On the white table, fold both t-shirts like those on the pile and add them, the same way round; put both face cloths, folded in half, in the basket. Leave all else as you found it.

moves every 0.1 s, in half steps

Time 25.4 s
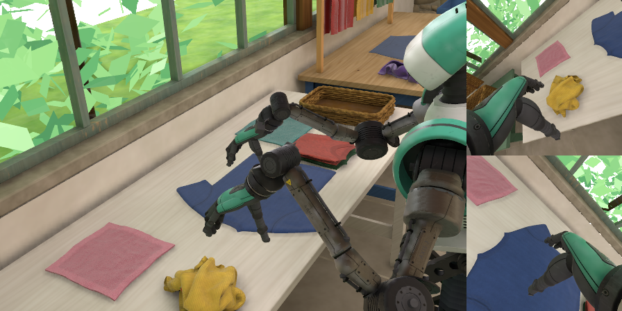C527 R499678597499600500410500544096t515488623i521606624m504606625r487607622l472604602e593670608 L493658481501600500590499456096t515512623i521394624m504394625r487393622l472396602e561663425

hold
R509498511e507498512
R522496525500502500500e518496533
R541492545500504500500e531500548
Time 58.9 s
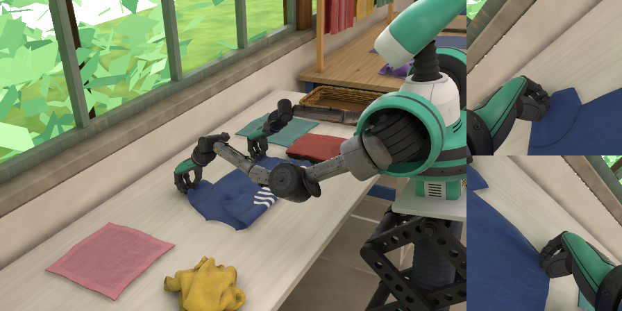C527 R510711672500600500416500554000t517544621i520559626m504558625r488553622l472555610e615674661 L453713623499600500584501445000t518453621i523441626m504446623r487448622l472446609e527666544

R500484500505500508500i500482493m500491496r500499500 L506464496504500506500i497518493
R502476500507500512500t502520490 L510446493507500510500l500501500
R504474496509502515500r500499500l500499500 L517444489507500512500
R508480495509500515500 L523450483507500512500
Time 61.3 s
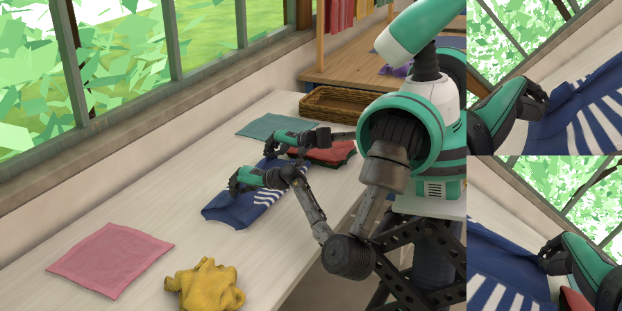C527 R520705665450581532432441544000t518546622i523559627m504551623r488549622l473551610e644685658 L492703598455584529571554454000t517453621i521441626m504446623r487448622l472447609e553686490

Rr500499500
hold
Ri491482493l500499500 L500500500
hold
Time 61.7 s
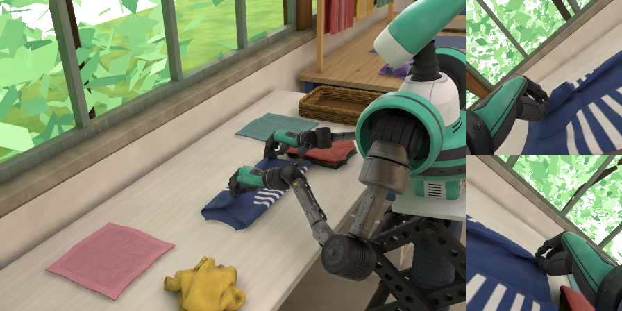C527 R520705665451581532432441544000t517548621i527555626m504551624r488548622l473551610e644685658 L492704598455585529571553454000t517453621i521441626m504446623r487448622l472447609e553686490

hold
Rt502520490i497479491m501495498
hold
hold
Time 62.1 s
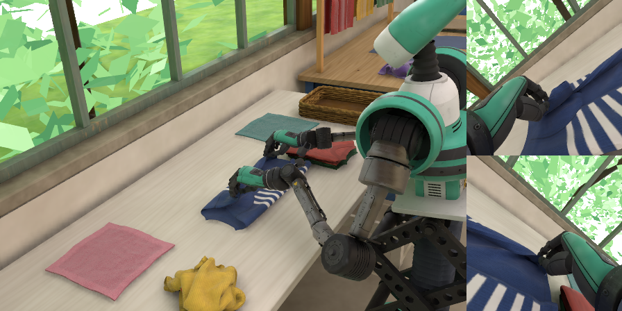C527 R520705665451581532432441544000t518548621i524559627m504551624r488548622l473550610e644685658 L492704598455585529571553454000t517453621i521441626m504446623r487448622l472447609e553686490

Rm501495497
hold
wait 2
R504502498502500502500 L502504498
R506504496504500504500 L504510496502500504500
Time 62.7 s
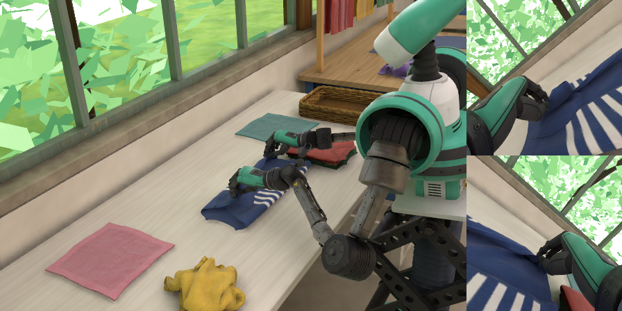C527 R520706665450580532433440544000t519548621i526558627m504551624r488548622l473550610e644685658 L493704597455585529571553454000t517453621i521441626m504446623r487448622l472447609e553686490

R510508495504500506500 L506518494504500506500
R512510493504500506500 L506522494505500508500
R510510493504500506500 L506520496506500506500
R506506494504500504500 L506514498504500504500
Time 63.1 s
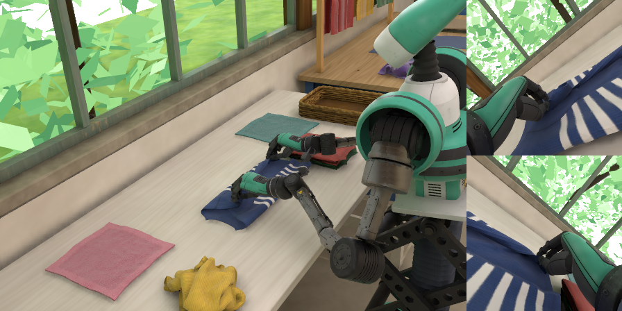C527 R522707664447577535435436542000t519548622i526558627m504551624r488548622l473550610e647686657 L494708597451581532568558456000t517453621i521441626m504446623r487448622l472447609e558687488

hold
R502500498
hold
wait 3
R500500500498500498500t500519490 L502500498498500498500t502483492m500505498
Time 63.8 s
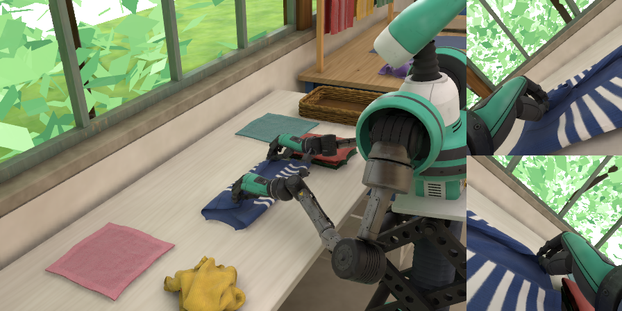C527 R522707663446577535436436542000t519548621i526558627m504551624r488548622l473550610e648687656 L494709597451581532568559456000t517453621i521441626m504446623r487448622l472447609e559687488

R502498500494500494500t499511495i494485494m500498499r500502500l499503500 L502498498496500494500t500492496i499512495m500502499r500498500l500497500
R504498498493500488500t497495501i496495497m500505501r500507500l499508500 L504496496493500490500t499506502i500504498m500497501r500494500l500494500
R504498498491500483500t497490503i497498498r500507500l500507500 L504496496491500485500t498513504i500500499m500495502r500492500l500494500
R504498496489500483500t497482503i497503498m500512501r500510500l500509500e487486519 L506496496491500485500t498518504i500496500m500490502r500492500l500491500
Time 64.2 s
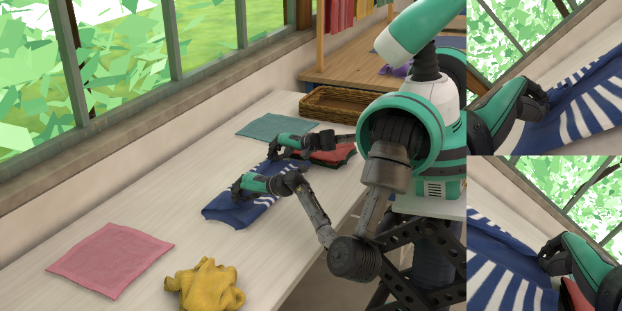C527 R523707663454583530430444545000t516542623i522558626m504555625r488555622l472557610e646685658 L495708596457586528572551453003t515461623i521442625m504442625r487442622l472441609e556686488

R504496496489500483500t497486503i497499499m500507501r500505500l500505500 L506496496491500485500i500497500m500495501r500496500l500495500
R506498496489500483500t499488501i498506500m500509501r500508500l501506500 L506498496489500485500t500508500i500495500m500494500r500494500l500493500
R506498496489500483500t500497500i499503500m500503501r500504500l500504500 L506498496489500483500t500501500i500499500m500499500r500497500l500497500
R506498496489500483500t500496499i500507499m500506500r500507500l500507500 L506498496491500483500t500503500i500496500m500496500r500495500l500495500
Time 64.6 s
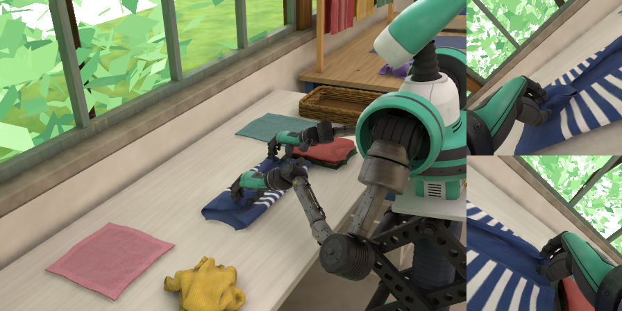C527 R525707662464590524425457549019t515529625i520563625m504564626r488563622l472564610e644683661 L497708595467592521577539450019t515471624i521437625m504436625r487436622l472434609e552685489

R506498496489500483500t500500499i500503500m500503500r500503500l500503500 L506498496491500485500t500502500
R506498496489500483500t500497500i500506499m500506499r500505500l500505500 L508498497491500485500t500504500i500496500m500496500r500496500l500496500e478490507
R508498495489500483500t500497501i500505500m500505500l500504500 L510498495489502485500t500502500m500498500r500498500l500498500e480490507
R512498493489500481500t500496501i501505500m500506500r500504500l500504500 L510498493489502485500t500503500i500497500m500498500r500497500l500498500e484492505
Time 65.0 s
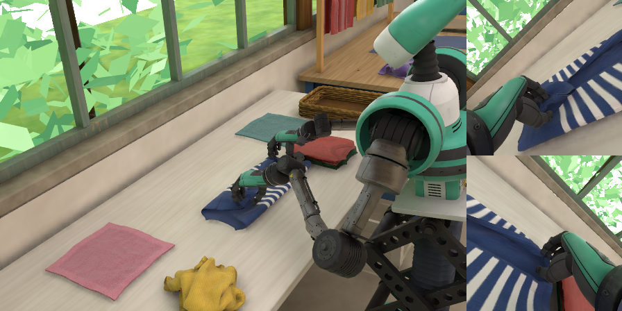C527 R527708661474595516420470552029t515526625i520570625m504570625r488568622l472570610e641682662 L499708593477596515580527447026t515474624i521433625m504432625r487432622l472430609e548683491

R515498491489500483500t500496500i501504500m500505500r500503500l500504500 L515498491491500483500m500498500l500498500
R519498487489500483500 L521500487491500483500t500503500i500498500m500498500r500498500l500498500
R525498484489500483500t500498500m501500500r500502500l500502500 L527500484491500485500i500498500m500497500r500498500l500497500
R529498480491500483500i500499501m500498500 L527500484491500485500t500502500i500498500
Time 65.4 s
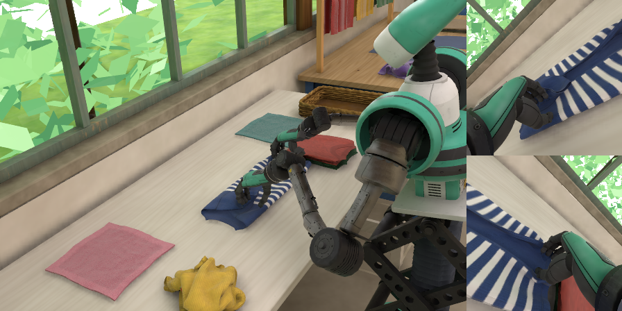C527 R531707657486599509417484554035t514523625i521573625m504573625r487571622l472573610e640681663 L503708590487599509583515446032t514477624i521430625m504429625r487429622l472427609e547682491

R529500482491500483500t500498500m500499500r500502500l500502500 L525502484489500485500t501502500i500497500m500498500r500498500l500498500
R525500484489500483500 L521500487491500485500i500498500
R521498489491500485500r500502500 L515498489493500488500t500502500m500499500r500498500l501499500
R519494491495500490500 L509494491495500492500
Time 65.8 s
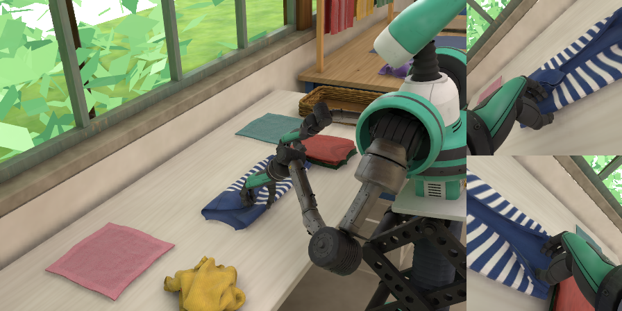C527 R537707654496600502416496555036t514522625i521572626m504573625r487573622l472575610e639680663 L508708588497600503584504446036t515479624i521428625m504428626r487427622l472425609e546682491

R516486493496500494500t501499500i500501500m500501500l500501500 L505488490i500499500m500499500l500499500
R514478495 L503480490498500498500t500501500l500499500
R514470497t500499500r500501500l500501500 L503474488i500499500m500499500r500499500
R514462499500500498500t500499500i500501500 L503466488498500498500l500499500
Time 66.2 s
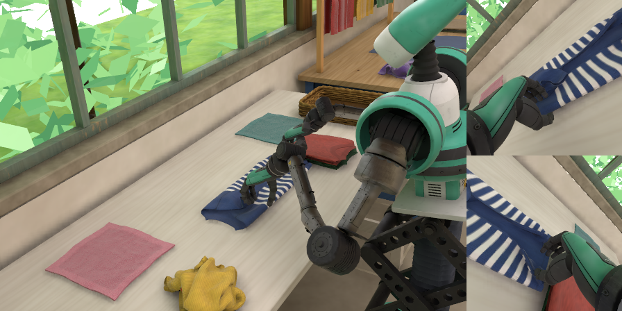C527 R540703653498600501416498555038t515521625i521573626m504574625r487574622l472576610e640679664 L508704585498600501584502446037t515480624i521427625m504427626r487426622l473424609e545681491

R514458501498500498500t500499500m500501500l500501500e495484516 L501462488t500501500i500499500m500499500l500499500
R512452503498500498500 L499456490498500498500
R510450505498500498500 L497454490
R506456504 L499460490
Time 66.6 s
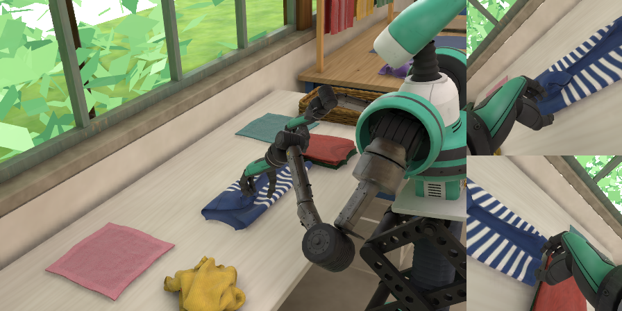C527 R542693654499600500416499555039t515520625i521574626m504574625r487574622l472576610e638677667 L508695583499600500584501446039t515480624i521426625m504426626r487426622l473424609e542679491

R502468502 L499472492
R502482502 L498486496
R500492500
hold
hold
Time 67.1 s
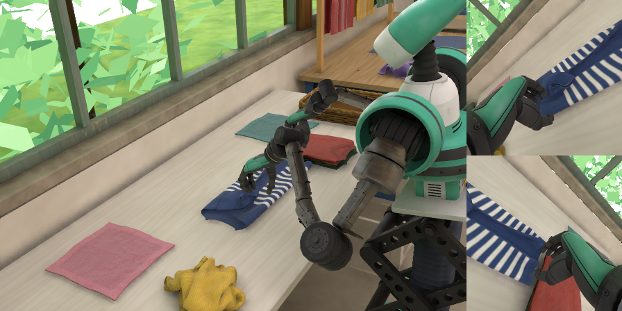C527 R542690654500600500416500555039t515520625i521574626m504574625r487574622l472576610e637675668 L508693583500600500584501446039t515480624i521426625m504426626r487426622l473424609e541678492

R484502503498500496500 L491500511496500496500
R465502508495500492500 L480500525493500490500
R445504515491500485500 L468500536491500483500
R435506520489500483500 L459502544489500481500
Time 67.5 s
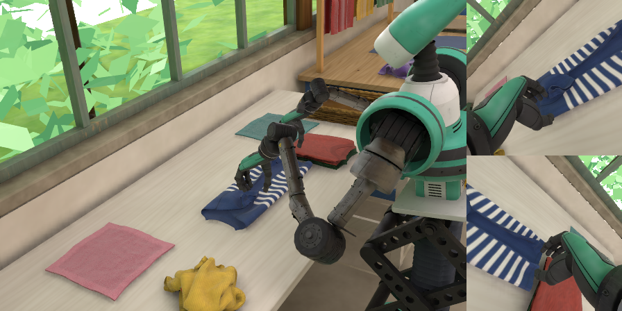C527 R536690655505600497416506555039t515520625i521574626m504574625r487574622l472576610e630675667 L504693587506600496584493446039t515480624i521426625m504426626r487426622l473424609e537679499

R433506522489500483500 L459502544487500481500
R437508520489500483500 L463502542487500481500
R441510520489500483500 L468504538491500483500
R442516522491500485500 L470512534493500490500
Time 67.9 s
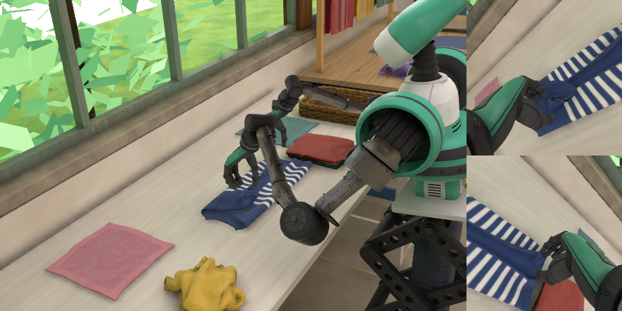C527 R524692659518598488418522553039t515520625i521574626m504574625r487574622l472576610e614670664 L497693595519597488582477447039t515480624i521426625m504426626r487426622l473424609e531677515

R444524525495500492500 L470528530496500496500
R448534523 L474542528
R463544518 L485544517502500500500
R479548511 L500540504
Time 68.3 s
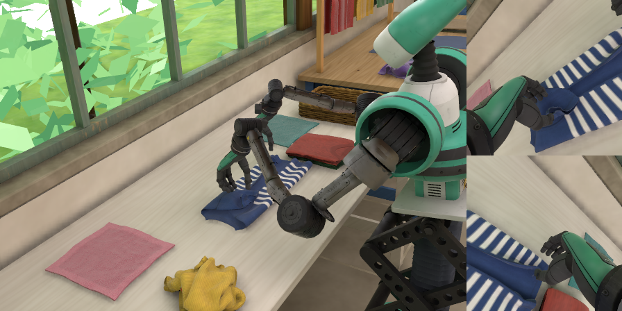C527 R514699664523596485419527552039t515520625i521574626m504574625r487575622l472576610e605667660 L492701600522596486581474447039t515480624i521426625m504426626r487426622l473424609e531677520

R498544500 L512530493
R510532493 L519520489
R515516491 L517508489
R515506491 L515504491
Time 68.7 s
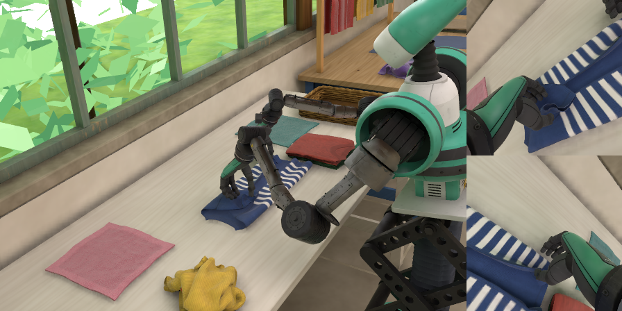C527 R514706663522597486419526553039t515520625i521574626m504574625r487575622l472576610e607670659 L495706599522597486581474447039t515480624i521426625m504426626r487426622l473424609e533679517

R517500489 L515500491
R521500487 L517500489
R523498487 L519500489
R523498487 L519500489
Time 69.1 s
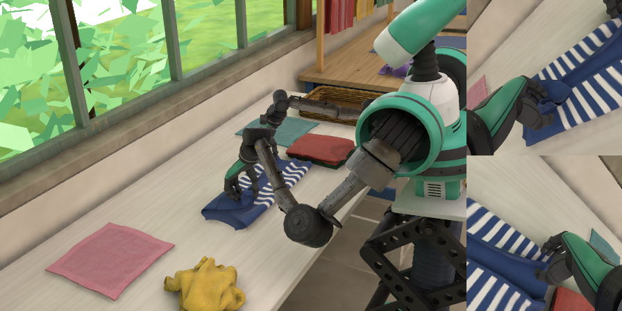C527 R518706661522597486419526553039t515520625i521574626m504574625r487575622l472576610e611672660 L498706597522597486581474447039t515480624i521426625m504426626r487426622l473424609e534680514

R523500485 L517500489
R523500485 L517502487
R525502486e520504507 L519502487e503498482
R525500484 L519500487
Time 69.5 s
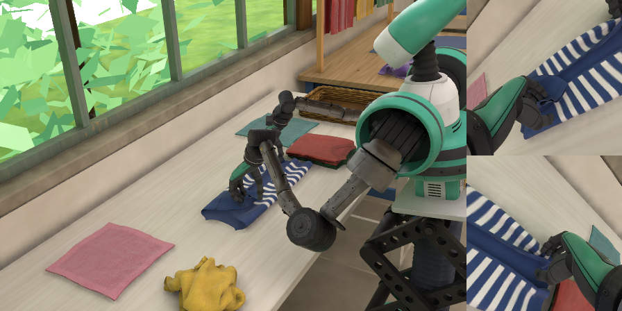C527 R523706658522597486419526553039t515520625i521574626m504574625r487575622l472576610e615674661 L502706594522597486581474447039t515480624i521426625m504426626r487426622l473424609e535680511

R525500484 L519500487
R525502484 L521502487
R523502485 L519504489
R521502487 L515504491
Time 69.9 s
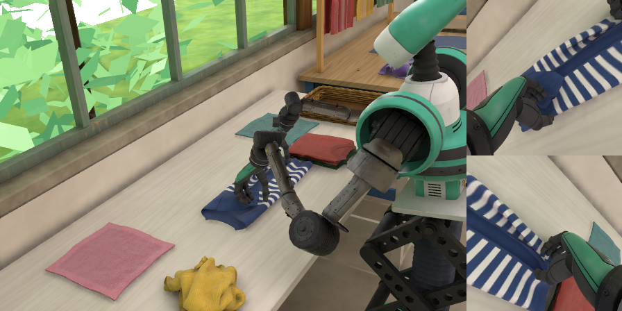C527 R528706654522597486419526553039t515520625i521574626m504574625r487575622l472576610e619676661 L506707592522597486581474447039t515480624i521426625m504426626r487426622l473424609e537681508

R517502491 L508506495
R510504493 L506506496
R506506496 L504508498
R502506498 L502506500
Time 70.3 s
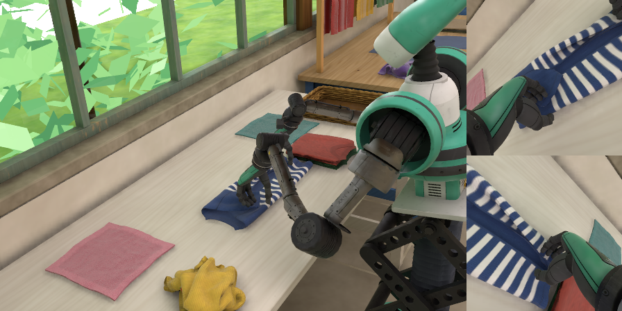C527 R530707653522597486419526553039t515520625i521574626m504574625r487574622l472576610e621677661 L507708591522597486581474447039t515480624i521426625m504426626r487426622l473424609e538681506

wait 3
Ri500500499
hold
hold
Ri499500500
R500494500 L500490500
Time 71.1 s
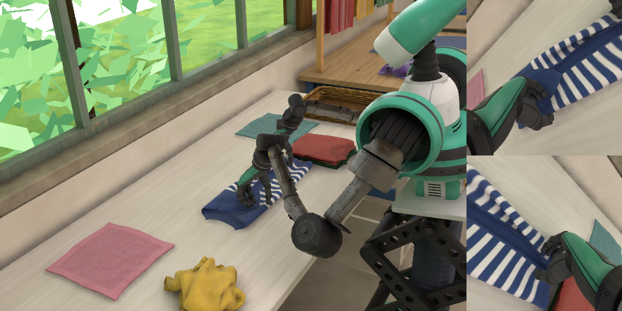C527 R530707653522597486419526553039t515520625i521574625m504574625r487574622l472576610e621677661 L507708591522597486581474447039t515480624i521426625m504426626r487426622l473424609e538681506

R500478500r500501499 L498474498
R500460498 L498458496500504502500
R498448496502496502500 L497452490502508504500
R495446492504490506500i501500501r500500501 L493452486506516506500
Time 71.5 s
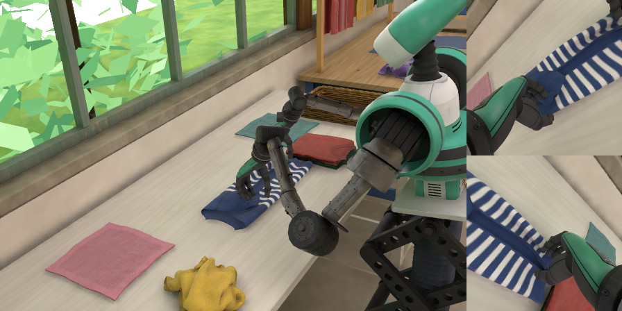C527 R530699653521597487418525551039t515520625i520574625m504574625r487575621l472576610e619675662 L507700590519597486579476444039t515480624i521426625m504426626r487426622l473424609e536680506

R489450487505482512500 L491458479511524509500
R483458481507476516500 L488466473513530513500
R476462474507474518500 L484472467513530513500
R466468468507474518500 L478478461513530513500
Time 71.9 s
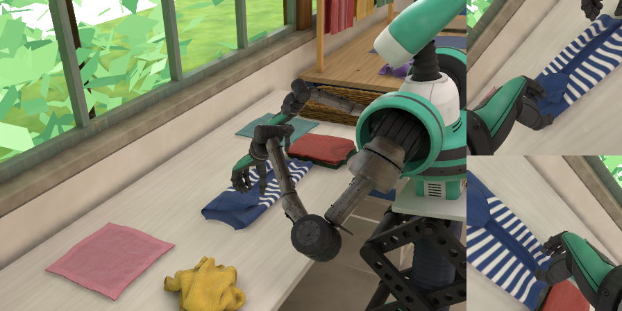C527 R526692649513599494409514540039t515520625i521574626m504574625r487575622l472576610e618673663 L504694585510599492570487429039t515480624i521426625m504426626r487426622l473424609e536676497

R458474461507474518500 L475484454513530513500
R456480461507476516500 L475488456511528513500
R464488468505482514500 L478492465509522509500
R477494479503488510500 L485496477506514506500
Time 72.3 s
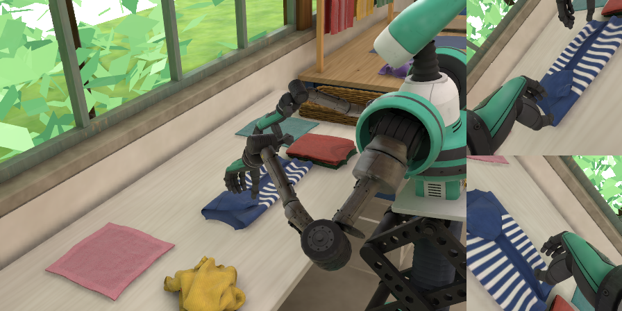C527 R517687642501600500403501524039t515520625i521574626m504574625r487575622l472576610e614673661 L498691577501600500554499416039t515480624i521426625m504426626r487426622l473424609e540671484

R491500491
L500500498
hold
L500500498
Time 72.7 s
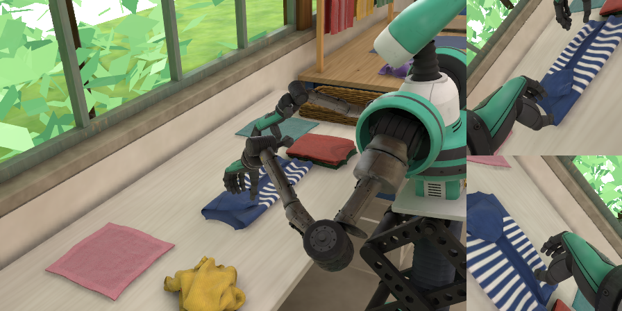C527 R516688641500600501403500523039t515520625i521574626m504574625r487575622l472576610e614673661 L497691576500600500553500415039t515480624i521426625m504426626r487426622l473424609e541671482

R494498494 L500500498500504500500
R481500481500498500500 L498500496500510500500
R466500466500494500500 L496500494500518500500
R453502451500492500500 L495502492500526500500
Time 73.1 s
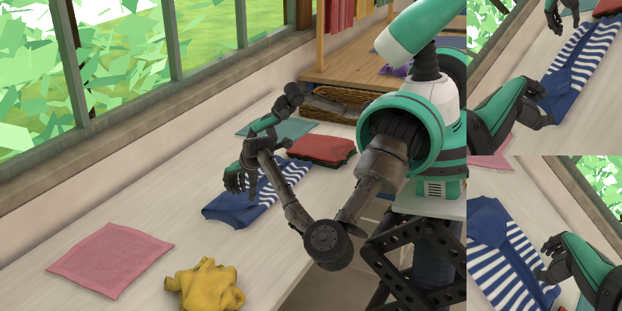C527 R511688637500600500402500520039t515520625i521574626m504574625r487575622l472576610e611673659 L497691575500600500545500411039t515480624i521426625m504426626r487426622l473424609e541670481

R443502444500490500500m500499500r500499500 L497504490500530500500
R442504440500490500500e446482467 L497506490500532500500
R444504440500490500500 L499506492500534500500
R446506440500492500500 L498508496500534500500
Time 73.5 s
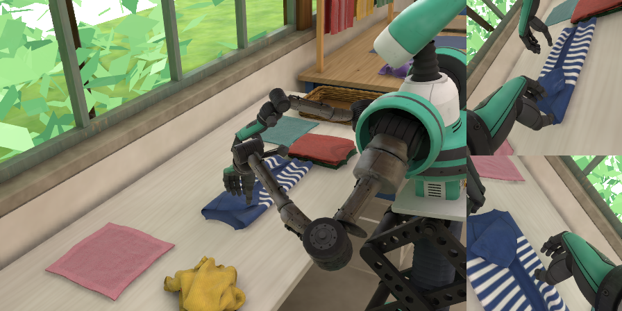C527 R501689626501600500401501514039t515520625i521574626m504574625r487574622l472576610e599669652 L496693573500600500526500404039t515480624i521426625m504426626r487426622l473424609e540668480

R445508442500490502500 L498510496500532500500
R445510442500490502500 L498512496500532500500
R445510442500490502500i500499500l500499500 L498512496500532500500i500501500
R448510441500488502500e458466461 L500514498500532500500
